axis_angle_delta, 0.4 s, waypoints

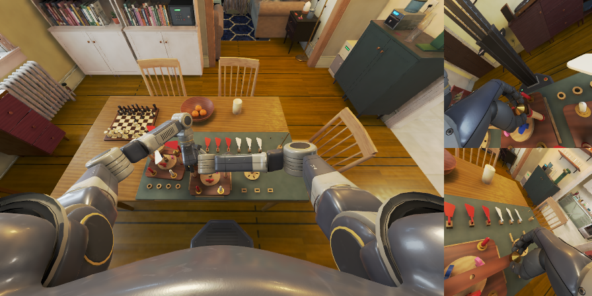R 422 -21 191, 0 0 -100, 68 -73 0, 19, tips 14 28 124, 24 61 126, 7 64 125, -10 42 56, -22 42 51. L 421 158 190, -1 0 -100, 97 23 -1, 19, tips 16 -28 124, 24 -62 126, 6 -63 125, -10 -42 56, -22 -42 51. Base. Head 0 58. Camera 105 0 872, 53 0 -85, 0 -100 0

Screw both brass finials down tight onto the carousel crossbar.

right position: -0.1 0.1 0.0; rotation: 0.00 0.01 -1.00 14.3; gripper: 0.4; thumb: 0.3 1.2 -0.3; index: -0.1 -0.8 -0.3; middle: 0.0 -0.5 -0.2; ring: 0.0 0.0 0.0; little: 0.1 -0.1 0.1
left position: -0.1 0.1 0.0; rotation: -0.04 -0.17 -0.98 2.2; gripper: 0.5; thumb: 0.0 -0.9 -0.3; index: -0.1 0.7 -0.2; middle: 0.0 0.5 -0.2; ring: 0.0 0.0 0.0; little: 0.0 0.0 0.0
base: 0.0 0.0 0.0
